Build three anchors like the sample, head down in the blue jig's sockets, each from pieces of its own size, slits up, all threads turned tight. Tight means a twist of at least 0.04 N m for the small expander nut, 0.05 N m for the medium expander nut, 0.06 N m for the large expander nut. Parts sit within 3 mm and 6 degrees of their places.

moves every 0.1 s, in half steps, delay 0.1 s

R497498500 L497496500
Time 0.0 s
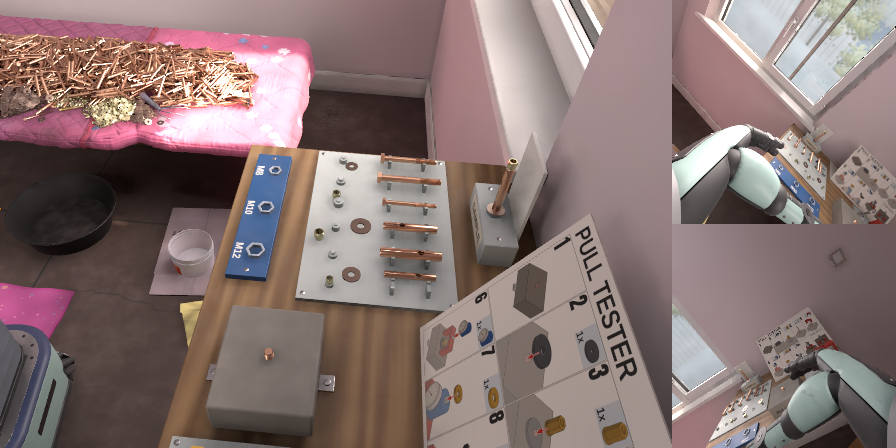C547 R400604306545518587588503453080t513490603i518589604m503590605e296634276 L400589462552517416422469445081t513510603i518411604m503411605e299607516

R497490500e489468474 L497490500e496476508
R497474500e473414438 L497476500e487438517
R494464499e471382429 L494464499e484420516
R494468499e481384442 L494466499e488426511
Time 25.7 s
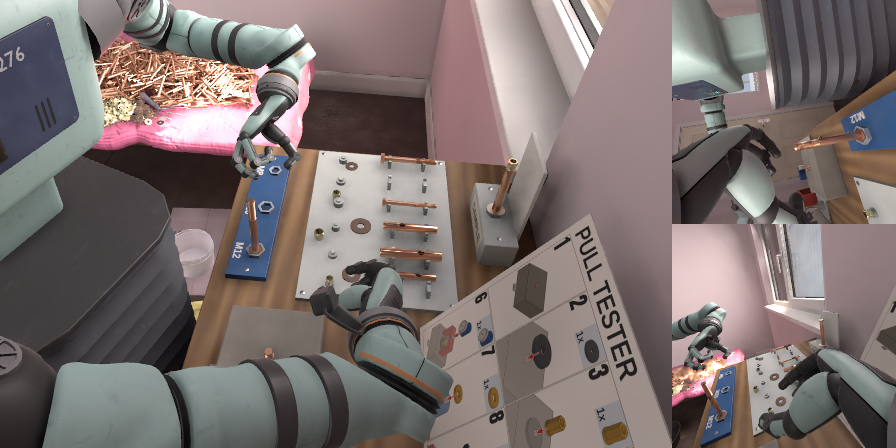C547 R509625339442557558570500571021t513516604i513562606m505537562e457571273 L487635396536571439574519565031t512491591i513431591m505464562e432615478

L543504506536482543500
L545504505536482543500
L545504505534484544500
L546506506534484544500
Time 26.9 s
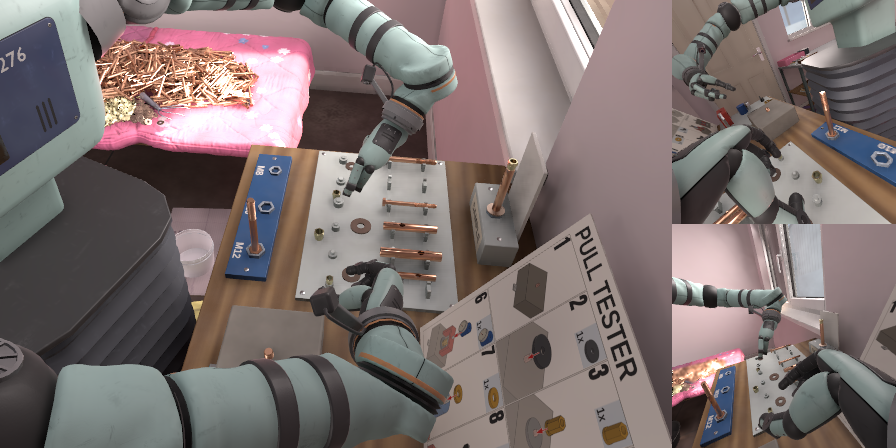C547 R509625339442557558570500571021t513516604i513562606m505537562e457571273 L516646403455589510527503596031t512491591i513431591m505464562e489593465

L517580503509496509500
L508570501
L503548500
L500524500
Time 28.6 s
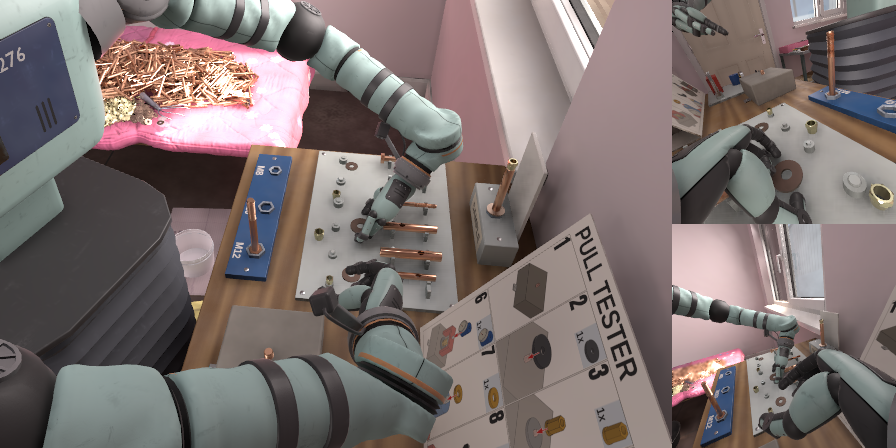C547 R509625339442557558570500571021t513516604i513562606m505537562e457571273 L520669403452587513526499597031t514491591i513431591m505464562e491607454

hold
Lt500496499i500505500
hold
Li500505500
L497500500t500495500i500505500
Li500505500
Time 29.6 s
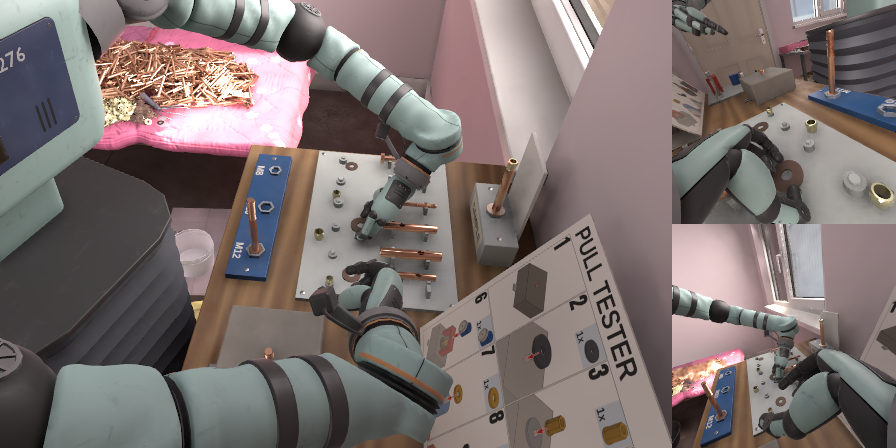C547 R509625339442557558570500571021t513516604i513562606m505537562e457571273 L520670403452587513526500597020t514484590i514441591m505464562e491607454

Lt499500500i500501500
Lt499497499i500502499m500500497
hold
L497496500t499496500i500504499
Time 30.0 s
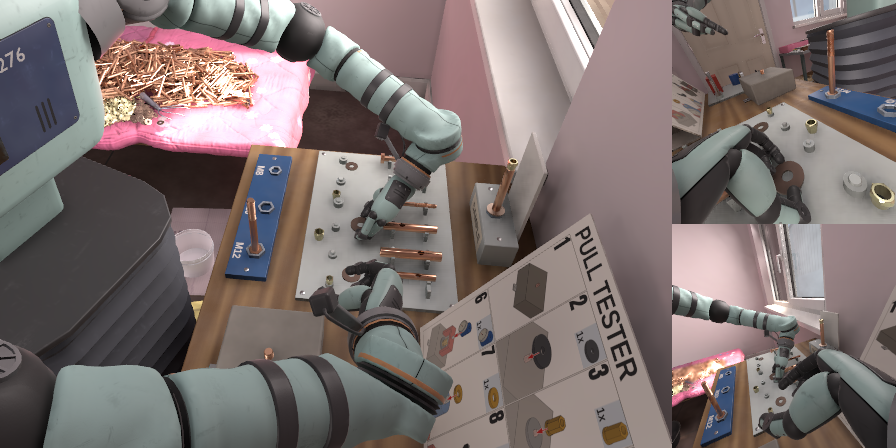C547 R509625339442557558570500571021t513516604i513562606m505537562e457571273 L520670403452587513526500597019t514484590i514441591m505464560e491607454

L496494498m500500497
L496488498
L497478500t500499499i501503499m500500497
L497474500
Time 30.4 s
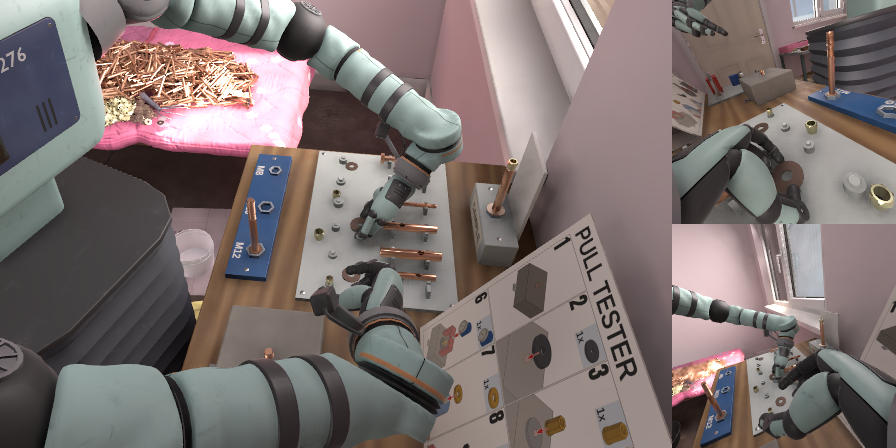C547 R509625339441557558570500571021t513516604i513562606m505537562e457571273 L519668403452587513526500597019t514483591i514441592m505463557e491606455

L497478500
L497486500m500500501
L497492500
hold
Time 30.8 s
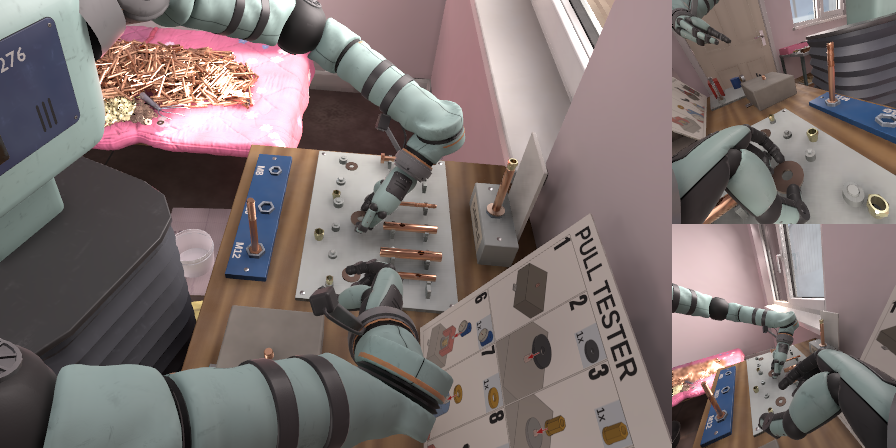C547 R509625339442557558570500571021t513516604i513562606m505537562e457571273 L519665403452587513526500597019t514483591i515441592m505464556e491604456

hold
L488480497
L477462492
L462438485
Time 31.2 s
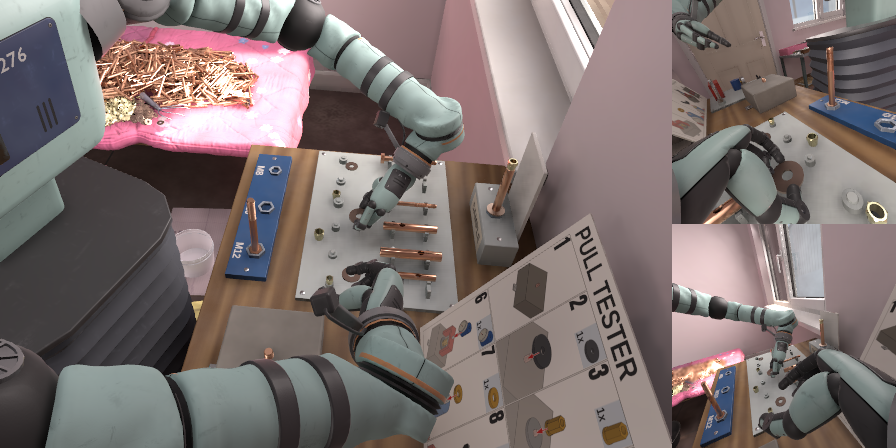C547 R509625339441557558570500571021t513516604i513562606m505537562e457571273 L517661402452587513526500597019t514483591i515441592m505463557e490602459

L449418480
L435412475500498503500i500504499
L423416469t500498499
L414424466498500504500m500499499
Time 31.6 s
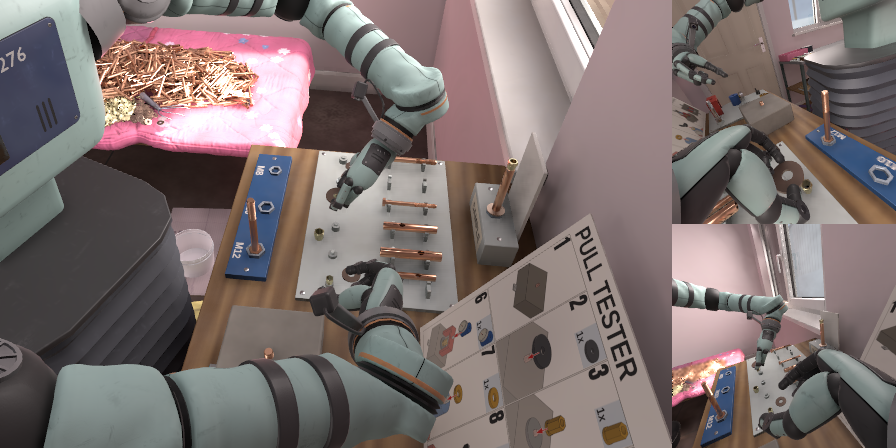C547 R509625339441557558570500571021t513516604i513562606m505537562e457571273 L504644397452587513525499597019t514483591i514441592m505463557e487592467

L408432465t500497499i501505498m500499498
L406450464
L407472463
L422498470498500504500m500500499
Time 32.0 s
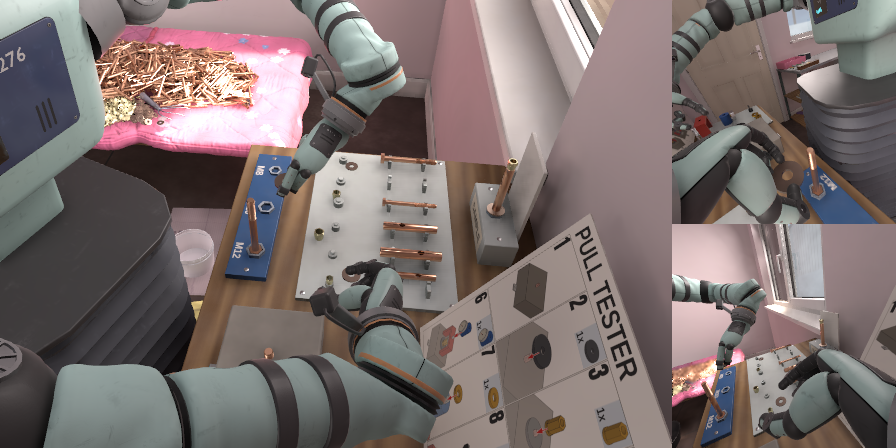C547 R509625339441557558570500571021t513516604i513562606m505537562e457571273 L484634389451586513526500597019t514483591i514441592m505462555e484586471

L442516478
L465518486e492532496
L484512494t499498499i500504499
Lt499499499i500503499m500500501
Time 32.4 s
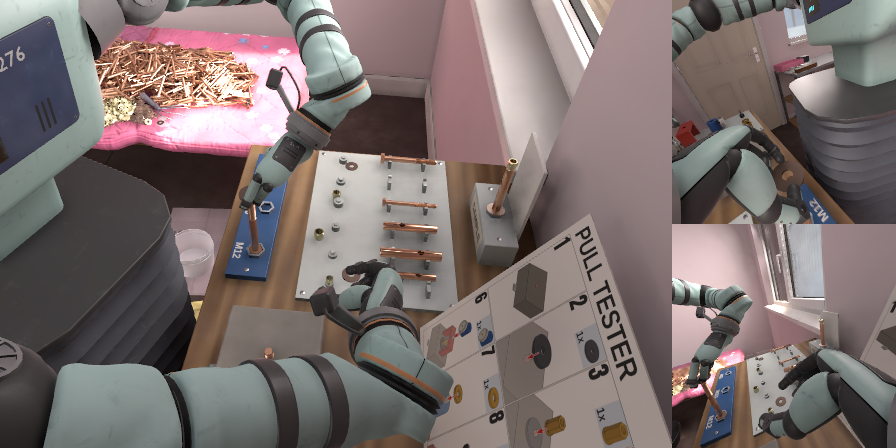C547 R509625339441557558570500571021t513516604i513562606m505537562e457571273 L476637386450586512526501597019t514483591i514441592m505462554e483591471

L497500500
Lm500501502
hold
hold
L497498500501500502500
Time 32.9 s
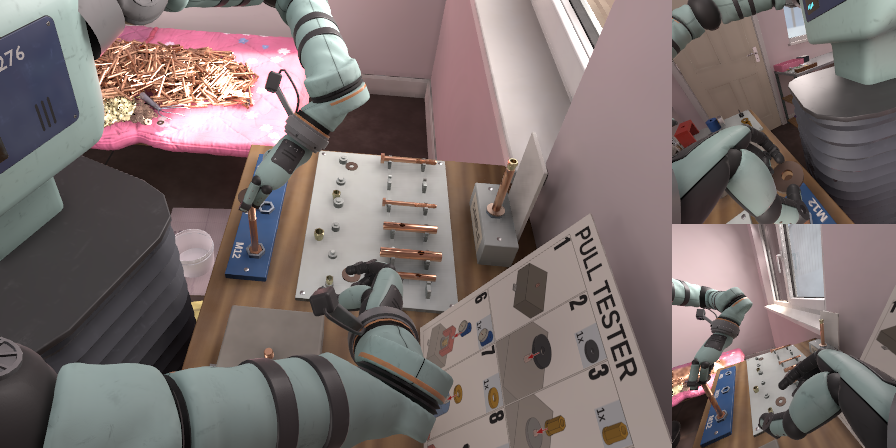C547 R509625339441557558570500571021t513516604i513562606m505537562e457571273 L476638386450586512525501597019t514483591i514441592m505463556e483592471

L497500500
L496502498
L496504498498500501500
L497504500
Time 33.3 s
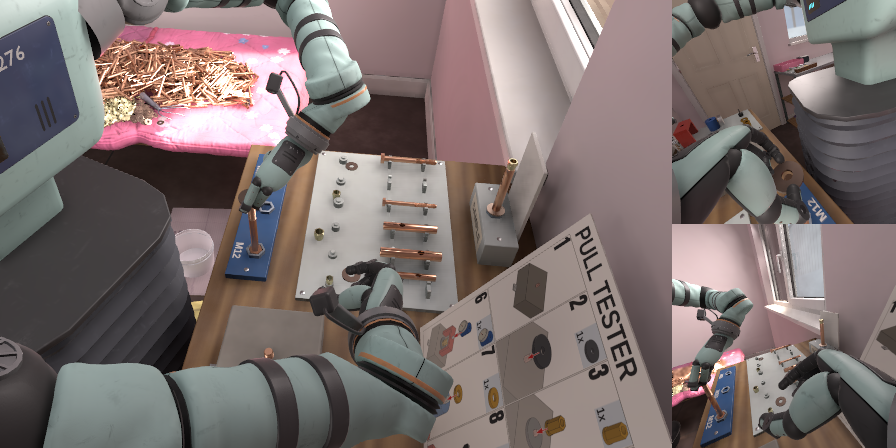C547 R509625339442557558570500571021t513516604i513562606m505537562e457571273 L476638386449585512525501597019t514483591i514441592m505463556e483593471

L497504500
L497504500
L497502500
hold
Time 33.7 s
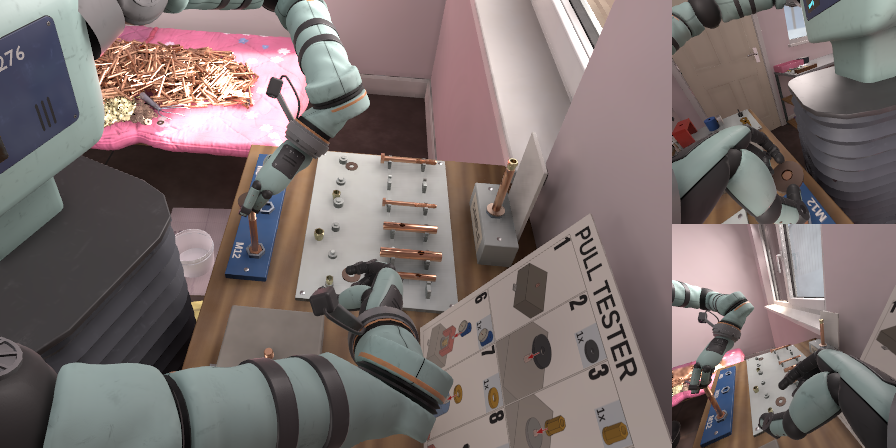C547 R509625339442557558570500571021t513516604i513562606m505537562e457571273 L476640386448585512525502597019t514483591i514441592m505463556e482594471

hold
L497502500
L498508501500500497500
L500520500
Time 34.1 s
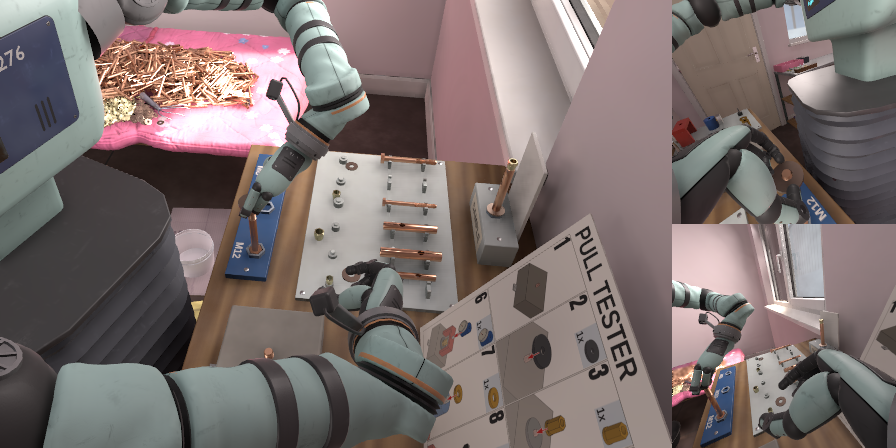C547 R509625339442557558570500571021t513516604i513562606m505537562e457571273 L476641386449585512525502597019t514483591i514441592m505463556e482594471

L497534500499500498500
L497546500
L497552500
L497554500
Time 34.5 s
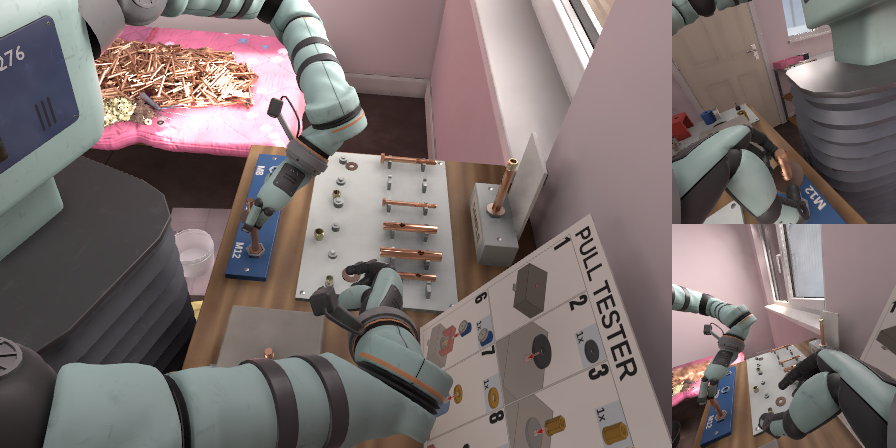C547 R509625339442557558570500571021t513516604i513562606m505537562e457571273 L476651386449585511525502597019t514483591i514441592m505463556e480601469

L497556500
L496552498i501504499
L496544498t500498499
L499530498m500499499
